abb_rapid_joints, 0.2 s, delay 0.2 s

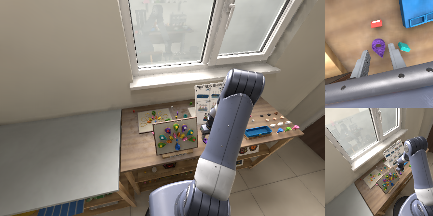R joints 33 51 94 0 34 -32, 422 -233 44, 0 0 -100, 0 -100 0, 40. Torso joints 497. Base. Camera 21 138 785, 70 -12 -71, -17 -98 0
MoveAbsJ [32.8,51.5,94.3,-0.2,34.3,-32.4], vmax, fine, tool0;
g_MoveTo 39.8;
Set_torso [496.9];
Set_base [0.0,0.0,0.0];

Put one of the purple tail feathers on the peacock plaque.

MoveAbsJ [32.6,53.8,93.9,-0.1,32.3,-32.3], vmax, fine, tool0;
